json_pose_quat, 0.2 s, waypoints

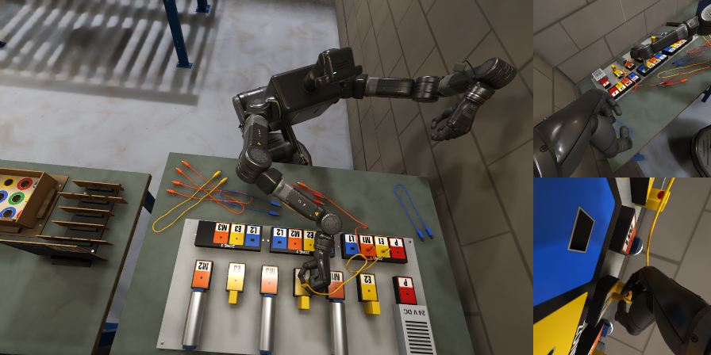R 770 -381 875, 14 -88 -46, 98 17 -4, 1, tips 16 36 106, 18 57 109, 6 45 63, -10 44 55, -22 42 50. L 541 201 1105, -19 -18 -96, -71 71 0, 12, tips 17 -28 106, 18 -66 107, 7 -44 74, -10 -40 66, -21 -39 60. Base. Camera 755 -577 1742, -39 27 -88, 44 89 8
{"right": {"position": [0.770, -0.381, 0.875], "rotation": [0.388, 0.540, 0.660, -0.348], "gripper": 0.001, "thumb": [0.016, 0.036, 0.106], "index": [0.018, 0.057, 0.109], "middle": [0.006, 0.045, 0.063], "ring": [-0.010, 0.044, 0.055], "little": [-0.022, 0.042, 0.050]}, "left": {"position": [0.541, 0.201, 1.105], "rotation": [0.123, 0.379, -0.916, 0.048], "gripper": 0.012, "thumb": [0.017, -0.028, 0.106], "index": [0.018, -0.066, 0.107], "middle": [0.007, -0.044, 0.074], "ring": [-0.010, -0.040, 0.066], "little": [-0.021, -0.039, 0.060]}, "base": [0.000, 0.000, 0.000]}

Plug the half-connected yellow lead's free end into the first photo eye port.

{"right": {"position": [0.769, -0.381, 0.878], "rotation": [0.386, 0.539, 0.661, -0.351], "thumb": [0.019, 0.047, 0.100], "index": [0.021, 0.044, 0.101], "middle": [0.006, 0.045, 0.062]}, "left": {"rotation": [0.123, 0.379, -0.916, 0.049], "middle": [0.007, -0.044, 0.075], "little": [-0.021, -0.039, 0.059]}}
